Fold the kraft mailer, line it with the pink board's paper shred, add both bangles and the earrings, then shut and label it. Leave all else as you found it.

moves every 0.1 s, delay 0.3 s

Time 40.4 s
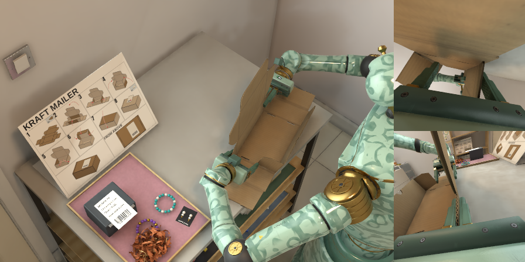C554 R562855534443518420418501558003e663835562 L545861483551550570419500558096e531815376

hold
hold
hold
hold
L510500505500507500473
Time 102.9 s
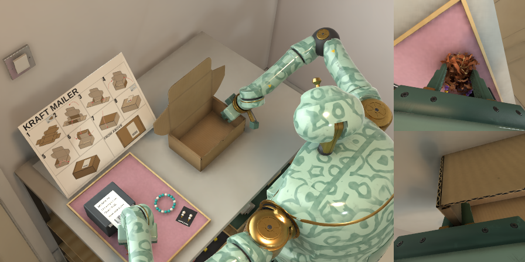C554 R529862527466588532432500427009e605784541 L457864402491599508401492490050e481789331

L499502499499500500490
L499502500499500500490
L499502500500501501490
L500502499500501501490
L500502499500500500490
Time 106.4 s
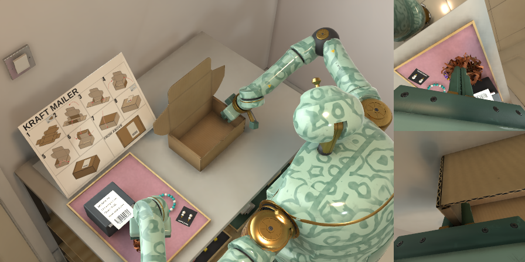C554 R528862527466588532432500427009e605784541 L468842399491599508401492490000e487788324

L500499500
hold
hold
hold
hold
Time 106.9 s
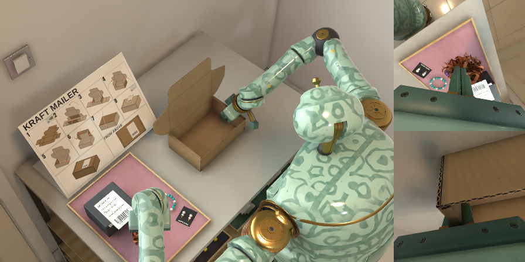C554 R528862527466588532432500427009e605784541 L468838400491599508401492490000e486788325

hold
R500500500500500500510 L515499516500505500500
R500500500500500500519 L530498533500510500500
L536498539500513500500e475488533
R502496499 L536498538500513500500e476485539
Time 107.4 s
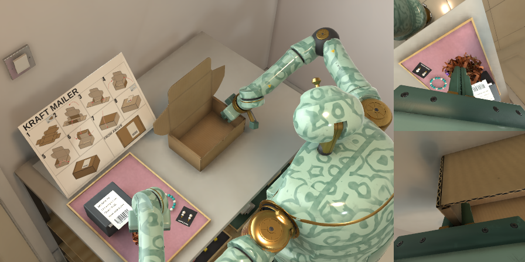C554 R528862527466588532432500427009e605784541 L468838401491599508401492491000e484787327

R508480492 L536498538501513500500e477486544
R514465487 L536498538501513499500e480487549
R519462485497500500500 L536497539500513499500
R521466485494499501493 L536497539501513500500
R526479486487497502500 L537499538501513499500
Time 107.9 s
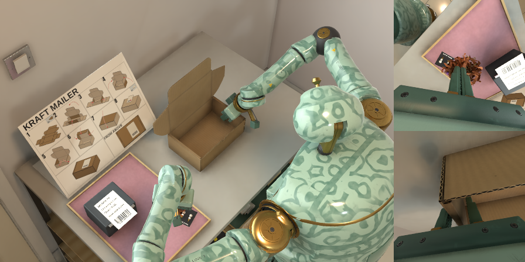C554 R531857525466588532432500427028e608779541 L487837422493599510402491515000e471780350

R530491486480495504490 L537498538501513499500
R533495486476494505500 L537497540501513500500
R534495486475494505495 L537498539500513500500
R533493486476495504500 L536498538500513499500
R530495485476495504496 L535498538501513499500
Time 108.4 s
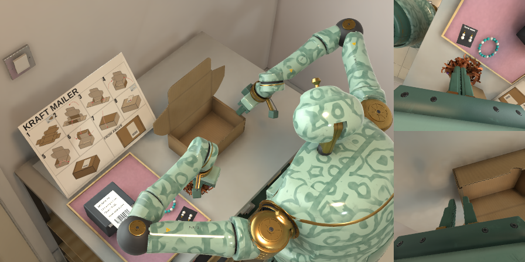C554 R544844517460591509436480425016e633779543 L507836443496599511408492539000e467776382

R520505480477495505500 L535498538501513499500
R510516475478495505495 L536498538501512500500
R504524472479495505500 L535499538501512500500
R501525473482496504500 L531503534501511499500
R500516483489498502500 L520518520501507499500
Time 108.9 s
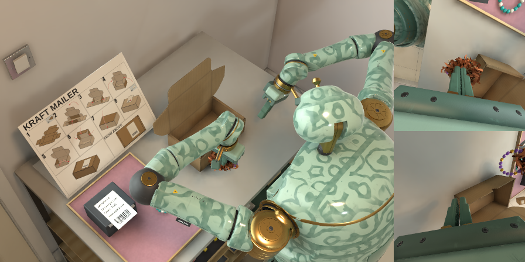C554 R558844508454582467447444436000e654788539 L526835464499599511420492560000e475774412

R500505494496500501500 L506534506501503500500
L499539499
L497537496
L494532493
L492528491
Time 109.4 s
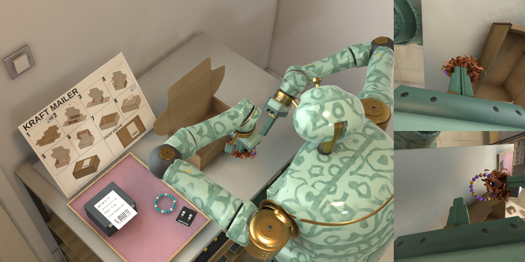C554 R559853499452571448452430448000e653792539 L537843476500599512429492570000e482779423

L491524489
L491519489
L494510493
L498503497
hold
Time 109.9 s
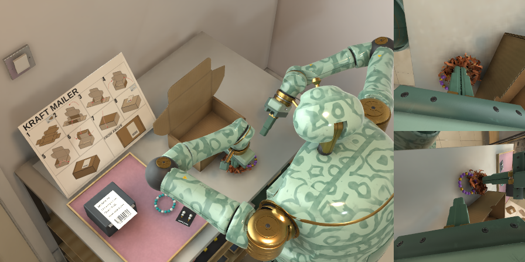C554 R559853499452571448452429448000e653792539 L533861471501599512429492570000e478790419

hold
R493504487 L500500500
R486508475e476500508
R483509472
R484508473
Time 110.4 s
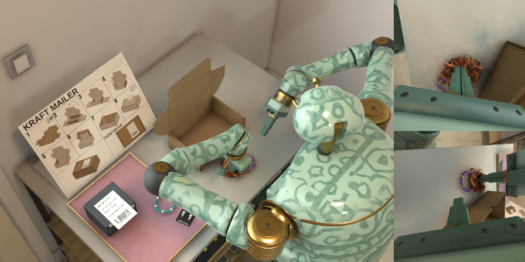C554 R558853499452571448452429448000e651793540 L532863470501599512429492570000e478791419

R486509473
R487509477
R492510486
R497512494
R499513498
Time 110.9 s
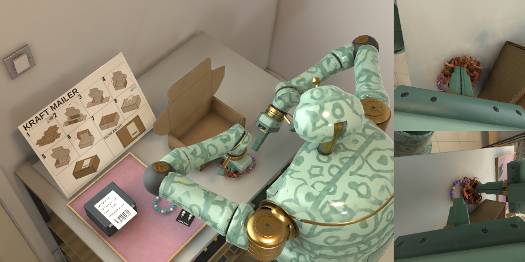C554 R550858484453571448452429448000e635795543 L532863470500599512429492570000e478791419

R499513499 L499499499
R499507499 L494498495
L489497491
R501502500 L487497490
L485495489
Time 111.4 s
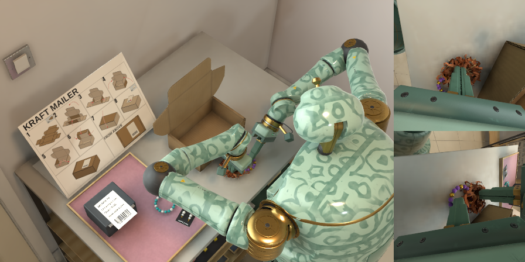C554 R548864481452571448452429448000e632798543 L531863470501599512429492570000e477790417

L477488483
L468481476
L465473474
L468470476
L482480486
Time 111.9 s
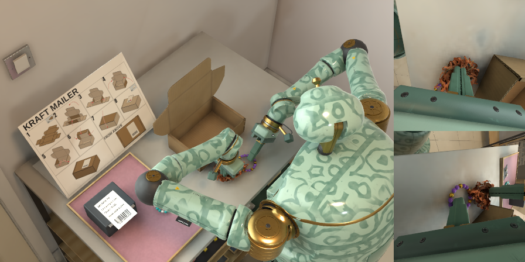C554 R548864481452570448452429448000e632799543 L521859462501599513429492570000e470786403

L495493495
hold
hold
R501485500 L500478500
R501469504500500499510 L500456500
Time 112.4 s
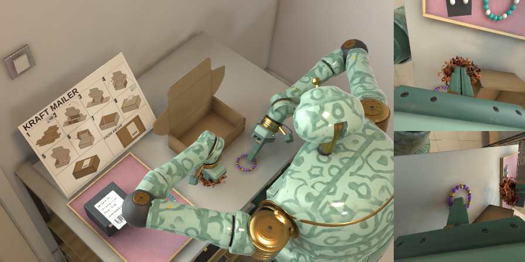C554 R548865481452570448452429448000e632799543 L511849454501599513429492570000e467780391

R506465519497506496507 L501447499
R511470535494511492503 L501451502
R514472542492513490500 L500466519
R514472543491514490504 L500483537499500500500
R513473544491514489500 L500492547
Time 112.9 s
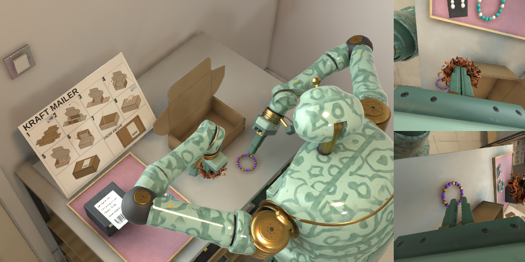C554 R549853487452571449446430453005e641792543 L511831454501599513429491570000e469769389

R513473544491514489504 L500495551
R513472544492514490500 L500496551
R513472544492515490505e512489495 L500496551
R509473542491515489500 L500497551
R503472541491516488503 L499498550
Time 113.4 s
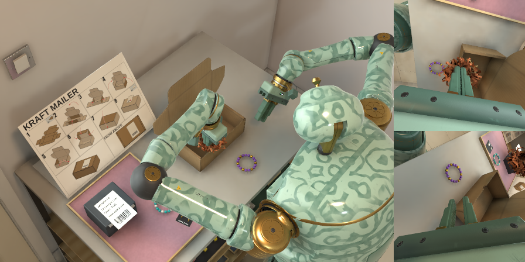C554 R557838511453572450424438482016e655787538 L510823476501599511429493570000e476766409

R489472537491517487500 L499505543
R476471534490519486504 L499515534
R470472532489520486500 L499531519
R469472531489520486504 L499544506
R469472531489520486500 L500551500
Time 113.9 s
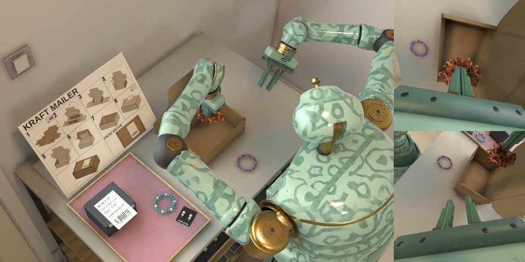C554 R557823533454574451412456517028e649781540 L510824502501599511429493570000e488769428

R469472531489520486504 L500551500
R469472532489520486500 L500550500
R471474529490519486500 L500546499
R482483517495512492500 L501538499
R493494505499504498500 L501527499
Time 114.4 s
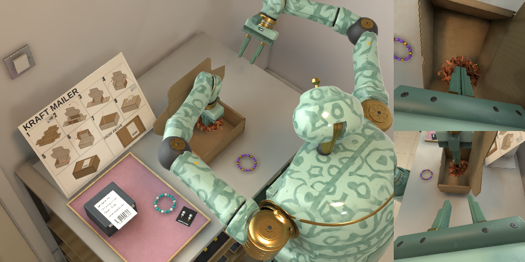C554 R540808551456576452418488556036e624772542 L510849505500599512429492570000e488784431

L502513499
hold
L500501500
hold
hold
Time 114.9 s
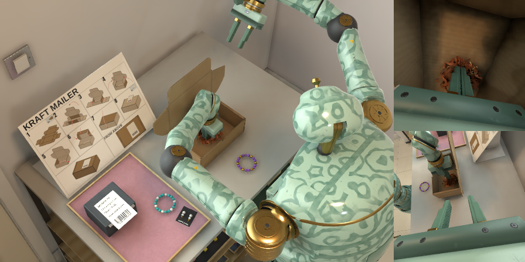C554 R534802557457576452426500567036e615769541 L510864505500599512429492570000e488792432

R501499500 L500500499500500500540
L500501499500500500540
L500500499500500500538
hold
hold
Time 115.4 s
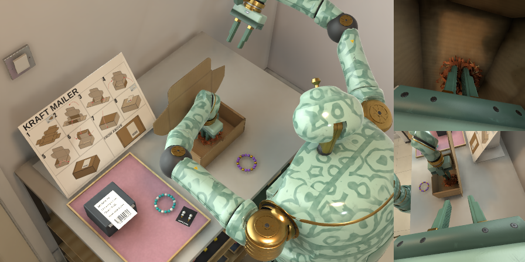C554 R534802557457576452426500567036e616769541 L510864505500599512429492570027e488792432

L500494500
L500485500
L500468500
L501453499
L501446499
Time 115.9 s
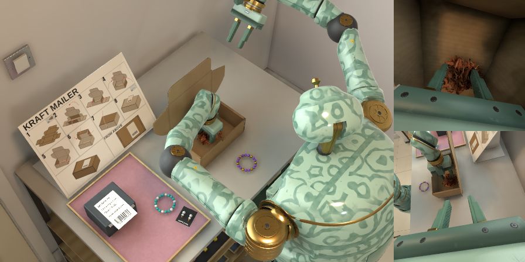C554 R534802557457576452426500567036e616769541 L510861505500599512429492570050e488790432

L500450500
L500470500
L500489500
hold
hold
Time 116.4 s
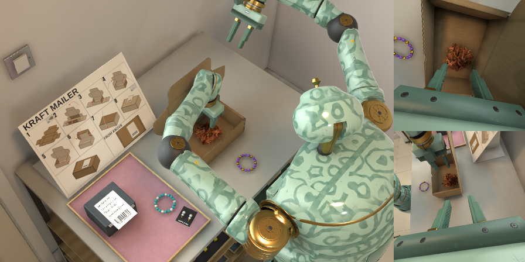C554 R534802557457576452426500567036e616769541 L510838505500599512429492570050e488776430

L501505501499517501492
L502510503498534502483
L502512504498539502500
L502512503498540502491
L502512503498540503500
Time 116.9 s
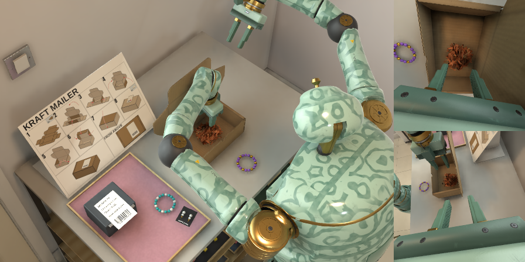C554 R534802557457576452426500567036e616769541 L510840506502599510449492585033e489776432

L502512503498540503491
L501512503497540502500
L500512504498540502493
L501511504498540503500
L501513503498537503500
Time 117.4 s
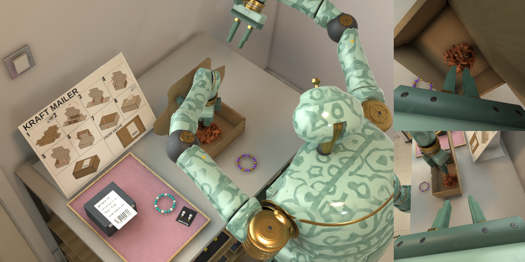C554 R534802557457576452426500567036e616769541 L511847508503600503522496597015e494779437

L501523502499523502500
L500532501500508500500
L499530500
L500522499
L501511499
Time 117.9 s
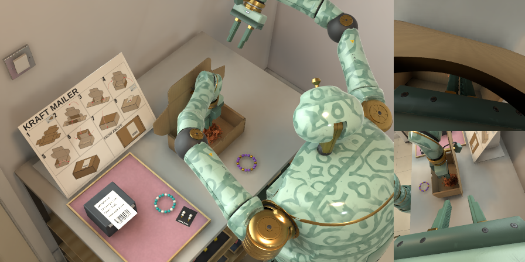C554 R534802557457576452426500567036e616769541 L511858510500600500567500574006e499785441

hold
L500501500
hold
hold
L500500497500500500525
